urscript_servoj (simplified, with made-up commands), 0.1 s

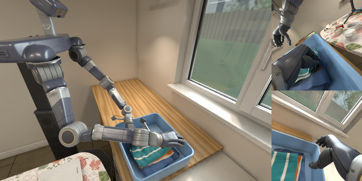R joints 48 40 -44 57 68 -40 -36, 664 -339 978, 35 24 -91, 92 8 37, 77, tips 15 1 124, 21 92 125, 4 93 125, -13 92 121, -28 94 107. L joints -14 41 -69 34 -46 26 84, 444 -232 849, 0 -46 -89, -26 86 -44, 0, tips 14 -43 125, 21 -50 125, 2 -51 127, -13 -47 122, -28 -49 109. Torso joints 728. Base. Camera 439 -789 1542, 7 88 -46, 100 -8 0
right: servoj([0.8429, 0.7050, -0.7707, 1.0007, 1.1819, -0.6909, -0.6299])
right: rq_move(52)
right: set_thumb([0.015, 0.001, 0.124])
right: set_index([0.021, 0.092, 0.125])
right: set_middle([0.004, 0.093, 0.125])
right: set_ring([-0.013, 0.092, 0.121])
right: set_little([-0.028, 0.094, 0.107])
left: servoj([-0.2424, 0.7152, -1.2035, 0.6002, -0.8013, 0.4506, 1.4702])
left: rq_move(255)
left: set_thumb([0.014, -0.043, 0.125])
left: set_index([0.021, -0.050, 0.125])
left: set_middle([0.002, -0.051, 0.127])
left: set_ring([-0.013, -0.047, 0.122])
left: set_little([-0.028, -0.049, 0.109])
set_torso([0.728])
set_base([0.000, 0.000, 0.0000])

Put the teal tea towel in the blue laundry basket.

right: rq_move(53)
left: servoj([-0.2447, 0.7186, -1.1998, 0.5924, -0.7991, 0.4557, 1.4676])
left: set_thumb([0.019, -0.077, 0.109])
left: set_index([0.019, -0.032, 0.117])
left: set_middle([0.005, -0.038, 0.120])
left: set_ring([-0.013, -0.048, 0.122])
left: set_little([-0.027, -0.050, 0.109])
set_base([0.000, 0.000, -0.0004])
